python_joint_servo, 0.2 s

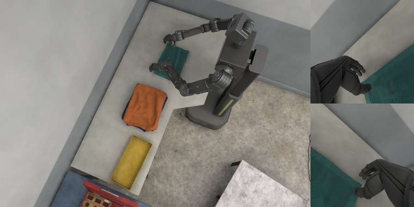R joints 27 24 -49 73 6 -52 54, 564 -178 838, 0 0 -100, 99 -13 0, 31, tips 13 18 104, 18 61 105, 4 61 105, -11 61 102, -23 63 91. L joints 33 14 -54 64 5 -51 54, 578 88 838, 0 0 -100, -100 -3 0, 31, tips 13 -17 104, 18 -61 105, 3 -61 105, -10 -61 102, -23 -63 92. Torso joints 889. Base. Camera 201 893 2825, 13 -25 -96, -93 -37 -3
right.servo_j([0.475, 0.421, -0.853, 1.270, 0.110, -0.903, 0.947])
right.gripper.move(0.031)
right.move_thumb(0.013, 0.018, 0.104)
right.move_index(0.018, 0.061, 0.105)
right.move_middle(0.004, 0.061, 0.105)
right.move_ring(-0.011, 0.061, 0.102)
right.move_little(-0.023, 0.063, 0.091)
left.servo_j([0.570, 0.238, -0.949, 1.120, 0.079, -0.891, 0.939])
left.gripper.move(0.031)
left.move_thumb(0.013, -0.017, 0.104)
left.move_index(0.018, -0.061, 0.105)
left.move_middle(0.003, -0.061, 0.105)
left.move_ring(-0.010, -0.061, 0.102)
left.move_little(-0.023, -0.063, 0.092)
torso.move(0.889)
base.move(0.000, 0.000, 0.000)

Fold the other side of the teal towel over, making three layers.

right.servo_j([0.477, 0.416, -0.853, 1.246, 0.117, -0.887, 0.941])
right.gripper.move(0.030)
right.move_thumb(0.013, 0.017, 0.104)
right.move_middle(0.003, 0.061, 0.105)
right.move_ring(-0.010, 0.061, 0.103)
right.move_little(-0.023, 0.062, 0.092)
left.servo_j([0.574, 0.226, -0.950, 1.089, 0.075, -0.876, 0.939])
left.move_thumb(0.013, -0.018, 0.104)
left.move_middle(0.004, -0.061, 0.105)
left.move_little(-0.023, -0.062, 0.091)
